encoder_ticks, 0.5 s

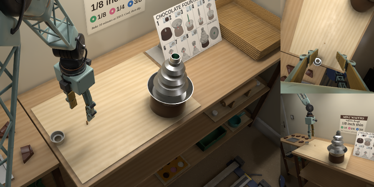R joints -29 35 115 -2 30 30, 633 328 172, 1 -1 -100, 0 -100 1, 86. Torso joints 224. Base. Camera 153 -297 1187, 52 37 -77, 62 -79 4
1719,2449,3356,2031,2384,2394,86,224,0,0,2048

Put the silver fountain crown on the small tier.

1639,2485,3438,2046,2270,2461,86,224,0,0,2048
